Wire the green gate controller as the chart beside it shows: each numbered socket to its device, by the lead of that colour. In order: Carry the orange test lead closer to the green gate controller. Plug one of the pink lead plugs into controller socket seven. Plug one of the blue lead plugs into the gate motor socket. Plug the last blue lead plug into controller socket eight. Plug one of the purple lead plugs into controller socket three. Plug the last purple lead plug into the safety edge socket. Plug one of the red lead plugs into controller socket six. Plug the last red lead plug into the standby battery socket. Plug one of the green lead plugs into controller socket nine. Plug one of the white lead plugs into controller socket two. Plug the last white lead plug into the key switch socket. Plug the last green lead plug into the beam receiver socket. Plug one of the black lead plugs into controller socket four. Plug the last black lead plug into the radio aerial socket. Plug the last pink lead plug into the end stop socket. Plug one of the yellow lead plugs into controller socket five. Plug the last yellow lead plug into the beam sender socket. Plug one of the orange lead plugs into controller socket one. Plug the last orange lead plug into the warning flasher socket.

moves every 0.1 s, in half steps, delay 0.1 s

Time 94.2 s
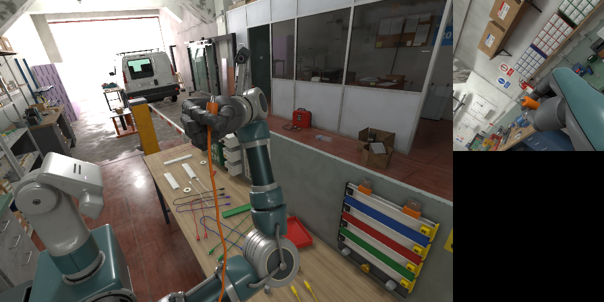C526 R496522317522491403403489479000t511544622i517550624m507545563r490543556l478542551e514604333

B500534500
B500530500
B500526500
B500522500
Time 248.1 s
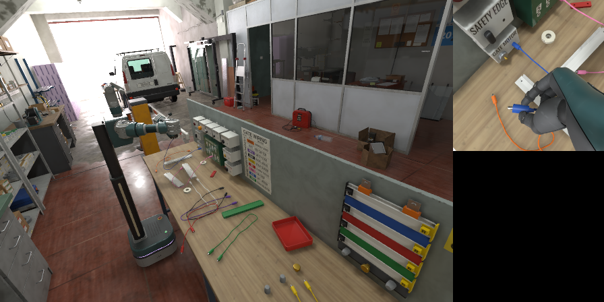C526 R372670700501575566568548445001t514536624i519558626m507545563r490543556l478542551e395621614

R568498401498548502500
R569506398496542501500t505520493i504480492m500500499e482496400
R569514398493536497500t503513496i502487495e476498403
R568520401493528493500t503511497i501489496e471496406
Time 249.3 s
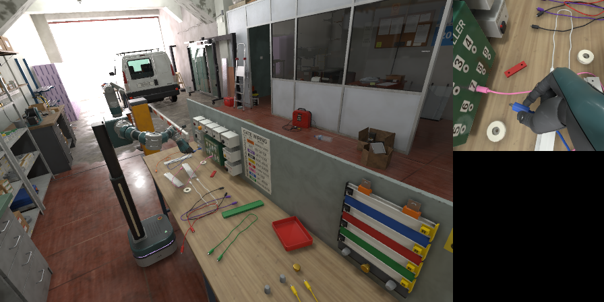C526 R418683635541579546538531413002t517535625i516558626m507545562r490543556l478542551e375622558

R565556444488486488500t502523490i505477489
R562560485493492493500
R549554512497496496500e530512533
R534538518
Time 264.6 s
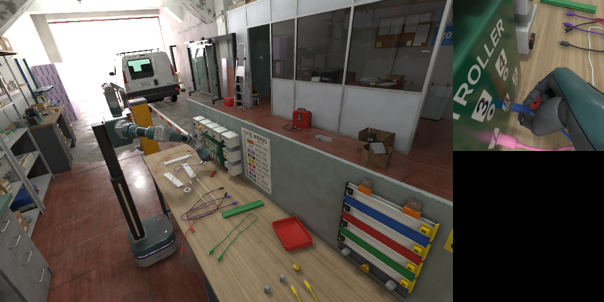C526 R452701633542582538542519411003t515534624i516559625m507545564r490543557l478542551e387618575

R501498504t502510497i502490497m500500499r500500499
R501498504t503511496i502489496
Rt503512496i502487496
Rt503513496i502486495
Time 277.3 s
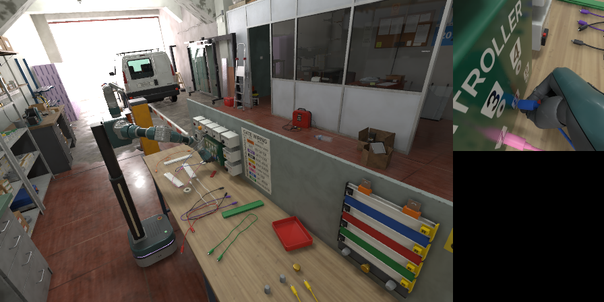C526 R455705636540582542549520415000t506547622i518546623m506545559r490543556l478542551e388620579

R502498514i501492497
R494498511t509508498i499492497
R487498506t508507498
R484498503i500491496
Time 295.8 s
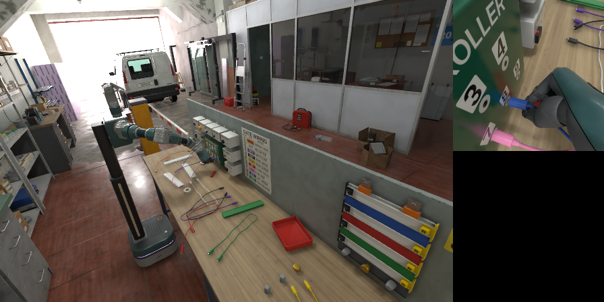C526 R452706634539582542549520415000t511544624i518551626m506545562r490543556l478542551e387621575

hold
R508498511502498498500
hold
R508496511
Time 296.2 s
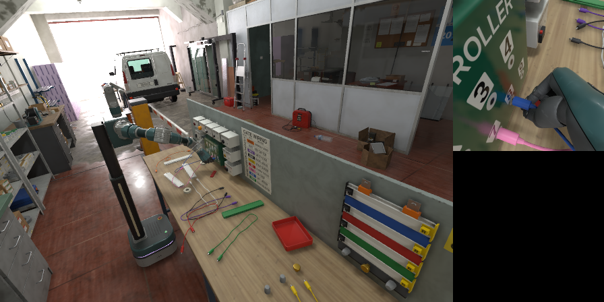C526 R453706635539582542549520415000t509544624i518551625m506545562r490543556l478542551e387621576

hold
R506496509
R501500506498500500500
R496502503
R490502500
R485500497
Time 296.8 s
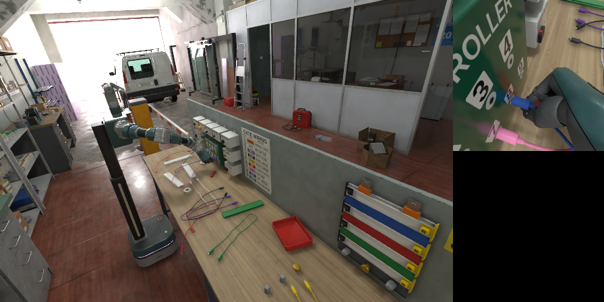C526 R452706635540582542549519415000t510544624i518551625m506545562r490543556l478542551e387621576

R487496496
hold
R496492501
R498494502
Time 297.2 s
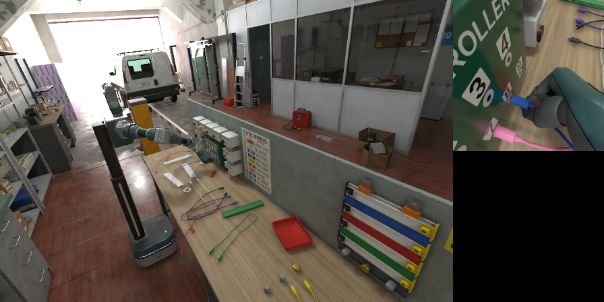C526 R452706635539582542549519415000t511544624i518551625m506545562r490543556l478542551e387621574

R503496506
R507498507e506492511
R508498509e506494513
R510496510
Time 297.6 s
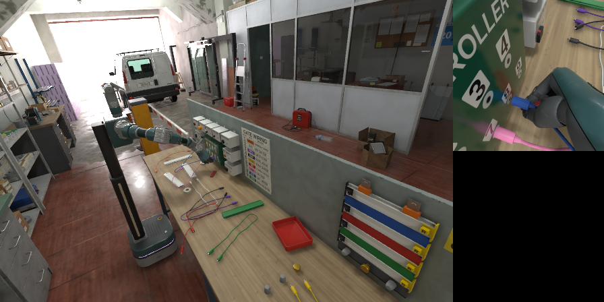C526 R452706635539582541549519415000t510544624i518550625m506545562r490543556l478542551e387620575

R512498510
R512498510
R512496510
R512494512
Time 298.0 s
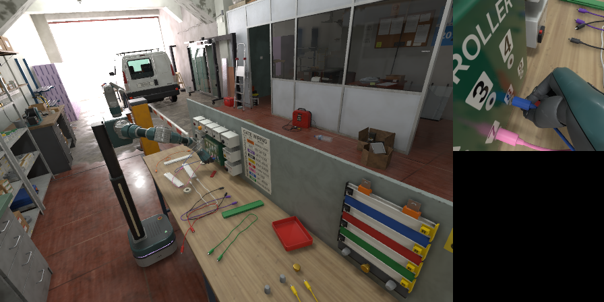C526 R453706635539582541549519415000t509544624i518550625m506545562r490543556l478542551e387620577

R512494512
hold
hold
R514492512
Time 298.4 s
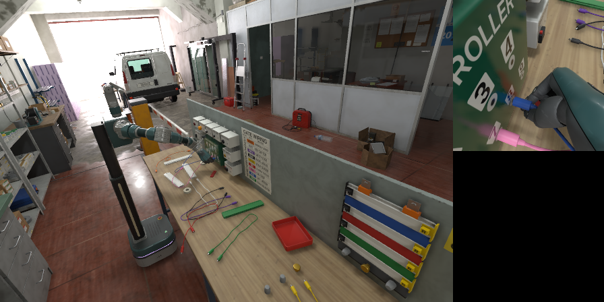C526 R453706635539582541549519415000t508545623i518550625m506545562r490543556l478542551e388620577

R516488511
R517486513502498500500
R517484513
hold
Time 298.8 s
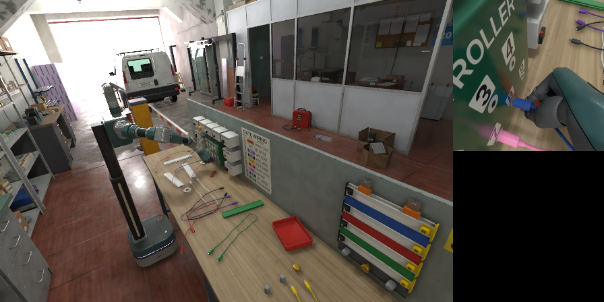C526 R453706635539582541549520415000t507545623i518549625m506545562r490543556l478542551e388620577

hold
hold
R520488519
R524486520
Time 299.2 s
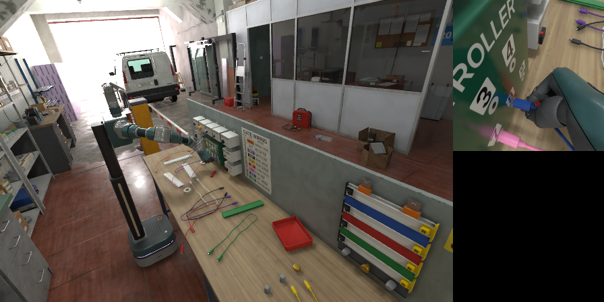C526 R454705635539582542549520415000t506546623i518549625m506545562r490543556l478542551e387620576

R524488522
R527492524
hold
hold
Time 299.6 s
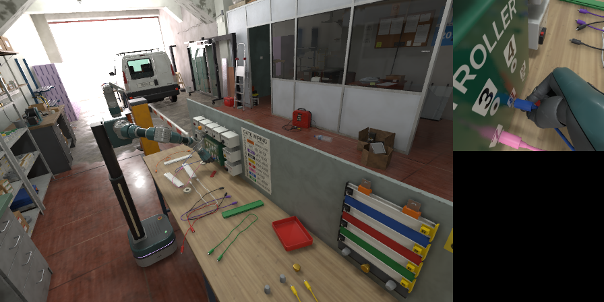C526 R454705635539582542549520415000t504547622i518549625m506545562r490543556l478542551e388620577

R529490527
R534490531502498498500
R534486529
R529484527
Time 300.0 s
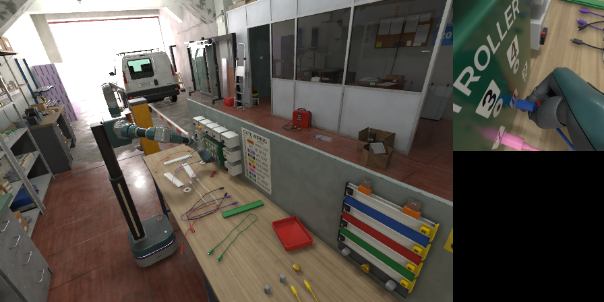C526 R455706636539582542549520415000t501547621i518549625m506545561r490543556l478542551e388621578

hold
R525480526
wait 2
R525484526
R525488524
R525492524
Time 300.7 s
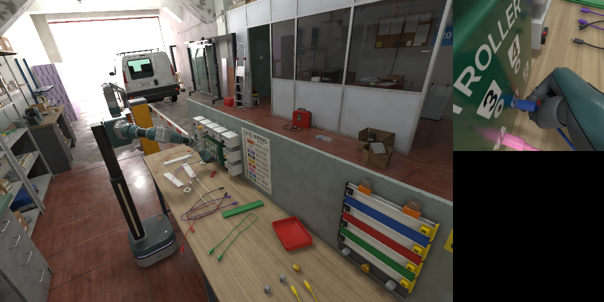C526 R455706636540582542549520415000t501547621i518549625m506546561r490543556l478542551e388621579

R525496524
R523498524
R522498522
hold
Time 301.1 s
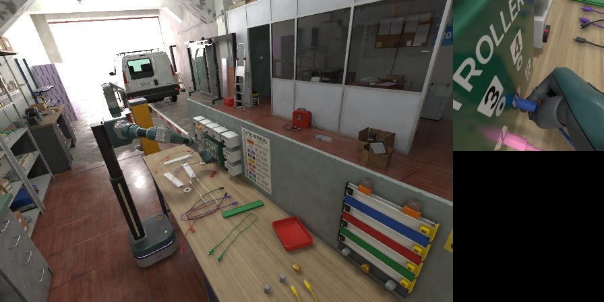C526 R456707636540581542549520415000t501547621i518547624m506546561r490543556l478542551e389622579

hold
hold
R509490517t515511497i502488494m500500502r500500501l500499501
R500490512t513499501i499501500m500498507r500500503l501498503
R500490510t512485503i498516502m500498511r500499505l501499505
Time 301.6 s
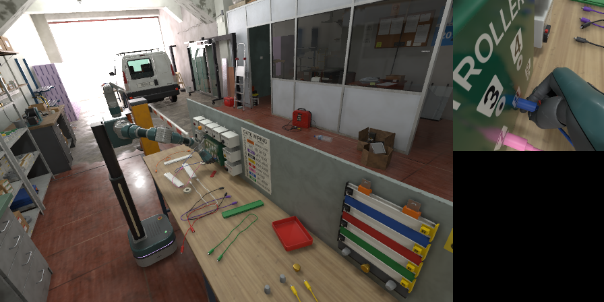C526 R456708636540581542549520415000t502547621i518546624m506546560r490543556l478542551e389622579

R502488512t510481503i497521502m500498512r500498505l501499505
R504480509t509482501i498521500m500499511r500499504l500499503
R503472506t503491500i498517500m500500508l500500502
R493458497t501497500i499512500m500501506r500500502l500500502
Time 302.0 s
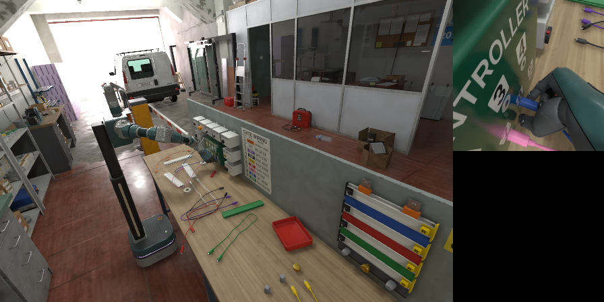C526 R456705638539581543550520416009t514529624i515563625m506543571r490542562l478540556e388621578

R480448489m500500503r500500502
R464450478t501504500i501499500m500500499r500499503l501499502
R457456475t501509498i502491499m500499497r500499501l501499500
R462466480t500499500i500499500m500500498r500499502l500499501
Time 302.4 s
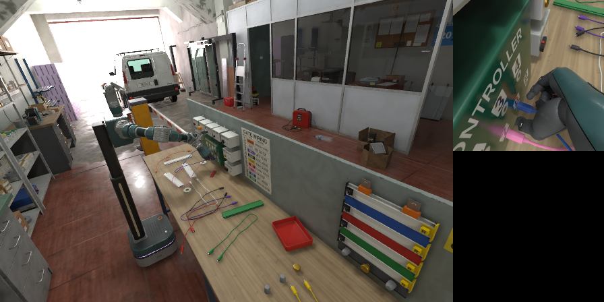C526 R452696636539581543550520416017t515526624i515574625m506544577r490541564l478540558e385617572

R474476488t500497501i500498501l500500501
R485486495t499497501i499502501
Rt500504499i500496499m500500499r500500499l501500500
Rt500499500i500498500m499500500r500499500
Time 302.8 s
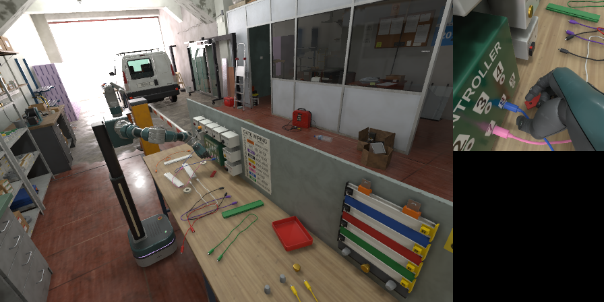C526 R447691632540581543550520416015t515527624i515571625m507544574r490540566l478539560e381616566

Rt500501500i500498500r499500500
R497498496t500502500i500497500m500500499r500500499
R497494474502500498500t500502500r500501500
R501488447503502495500t500498500i500499500m501500500
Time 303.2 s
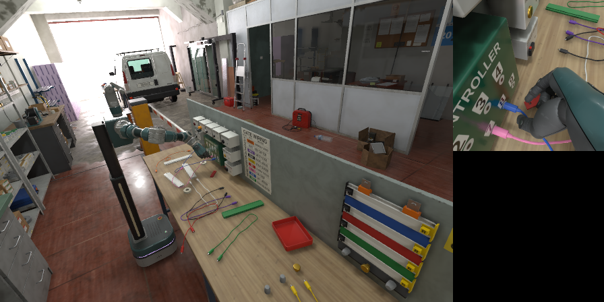C526 R447691631539581543550520416010t515530624i515567625m506543573r490540565l479539559e381616565

R503486412507506493500t500495500i500502500m500500501r500500501
R503486392509508492500
R501490382509508492500
R503496382508508490500
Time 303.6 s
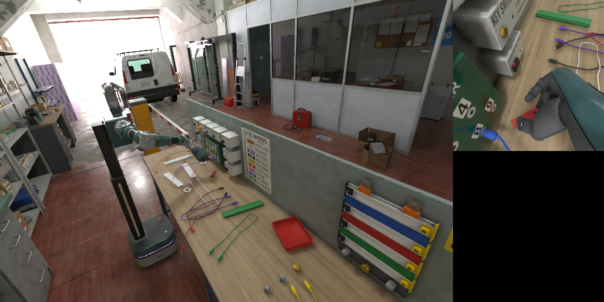C526 R448688612545577545547522415015t515526624i516568625m506543574r490540566l479539559e371617553

R504504384507510493500
R504510384503510493500
R504514384499510496500e443510467
R504516384497512496500e451510474
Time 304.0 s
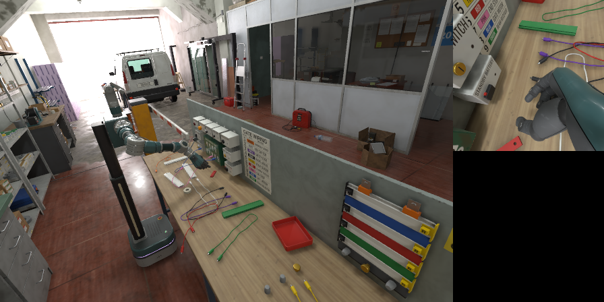C526 R450690588552573545543523413015t515525624i516569625m506543574r490540566l479539559e356619541

R504516386495512497500e460510481
R506516387491510497500
R508514385486506500500
R508510387482504501500
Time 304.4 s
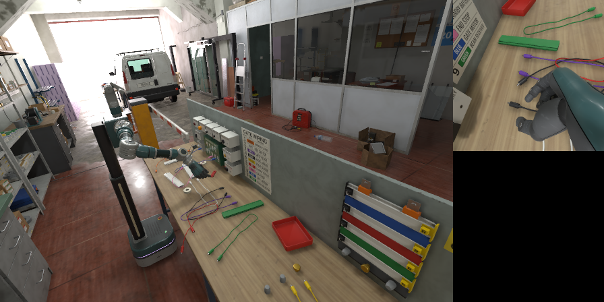C526 R452694563556574538537519409015t515525624i516569625m506543574r490540566l479539559e347621536

R510502395480504502500
R510496409480502504500
R508494432484500503500
R506494454488500502500
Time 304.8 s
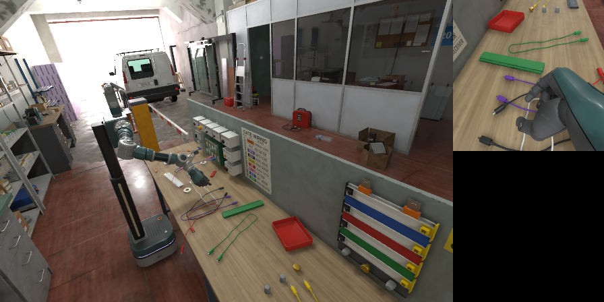C526 R454695541554580526535507407015t515525624i516569625m506543574r490540566l479539559e345620535

R502494477
R499496494
hold
hold
hold
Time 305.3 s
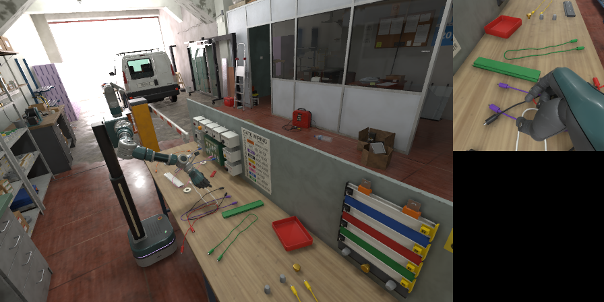C526 R455694537554581523535504406015t515525624i516569625m506543574r490540566l479539559e346620535

hold
R497498505
hold
R496498503
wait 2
B500498500
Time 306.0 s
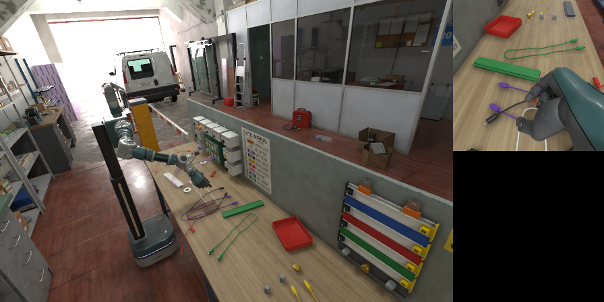C526 R455694537554581523535504406015t515525624i516569625m506543574r490540566l479539559e346620535

B501491500
B502481499
B503472498
B504466498
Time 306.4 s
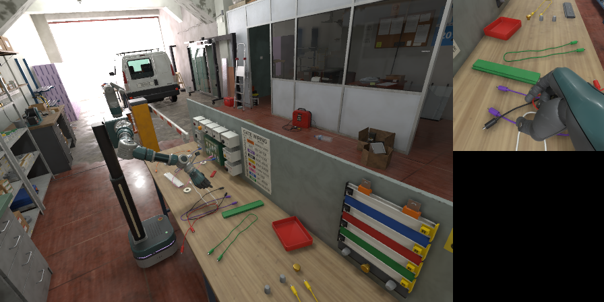C526 R457694533554581523534504406015t515525624i516569625m506543574r490540566l479539559e348620532

B505463498
B505463498
B504466497
B503472498
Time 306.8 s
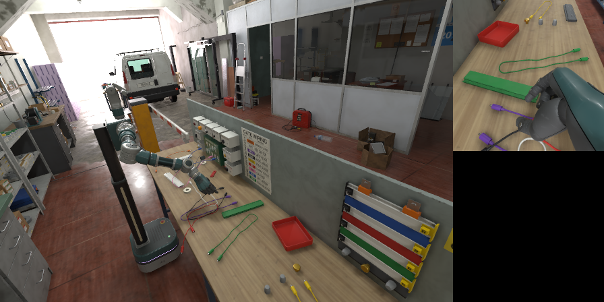C526 R466695519554581523534504406015t515525624i516569625m506543574r490540566l479539559e356620520

B502481499
B501491500
hold
hold
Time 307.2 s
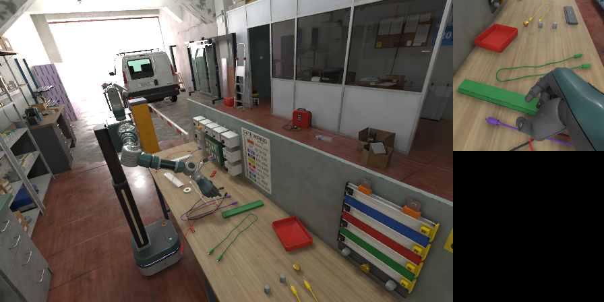C526 R470694513554581523534504406015t515525624i516569625m506543574r490540566l479539559e361620512

hold
hold
hold
hold
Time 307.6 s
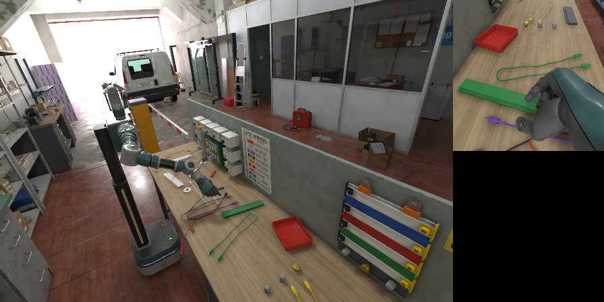C526 R470694513554581523534504406015t515525624i516569625m506543574r490540566l479539559e361620513

hold
hold
R527526513494502503500
R553556523491504504500
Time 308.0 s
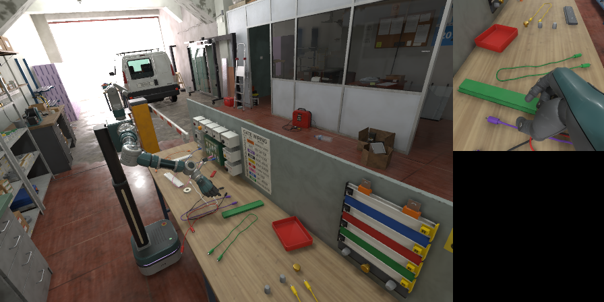C526 R470695513554581522533504406015t515525624i516569625m506543574r490540566l479539559e361620513

R554574529498500500500
R531574525505496495500
R506546513
hold
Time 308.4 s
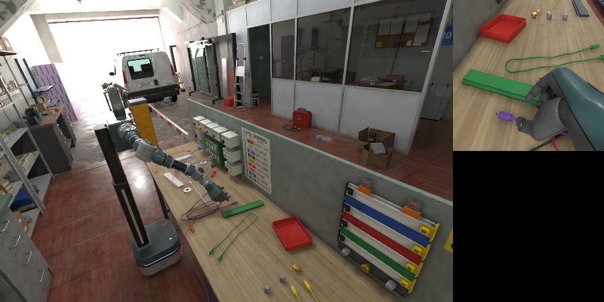C526 R480710518554581522535503406015t515525624i516569625m506543574r490540566l479539559e377621522

R494496501502500500500
hold
hold
R520518511t500502500i500499500
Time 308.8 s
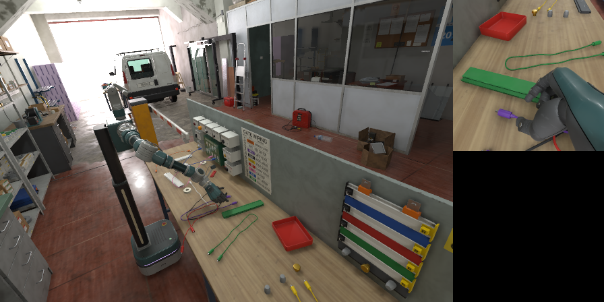C526 R480710518554581523534504406015t515525624i516569625m506543574r490540566l479539559e378621523

R540538519e554532549
R545556522t500507499i500495499m500500498r500500498l500501499
R531558517498500500500t500499500i500501500m500500501r499500500l500500501
R514534510t500503500i500498500m500501500r500500499l500501500
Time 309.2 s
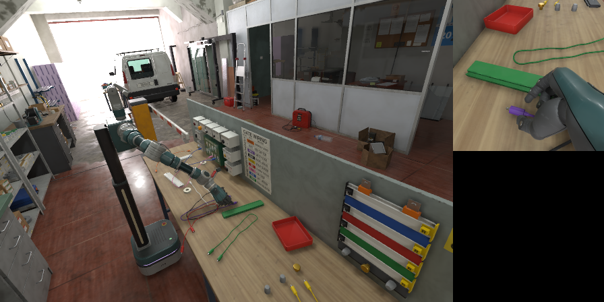C526 R488719522554581523535504406010t515529624i516566625m506543573r490540565l479539559e387626531

R501510504t500498501i500501501m500500501r500500501l500500501
Rt500501500i500499500
Rt500498500i499500500
hold
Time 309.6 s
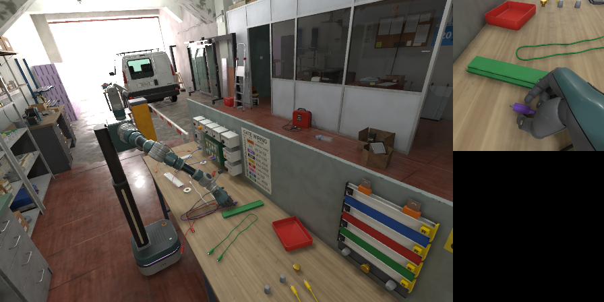C526 R489722522554581523535503406011t515529624i516567625m506543574r490540566l479539560e390630535

hold
hold
R494500501
hold
R496502501
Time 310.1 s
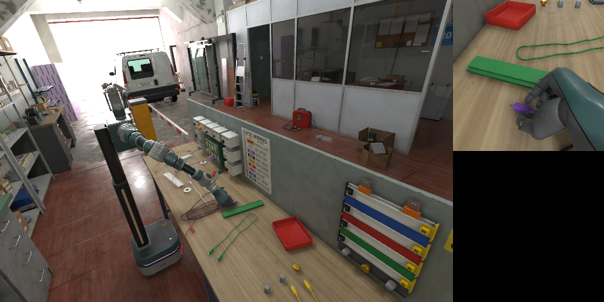C526 R489722522554581523535503406013t515527624i515567625m506543574r490540566l479539560e390630536

hold
R496502501
hold
hold
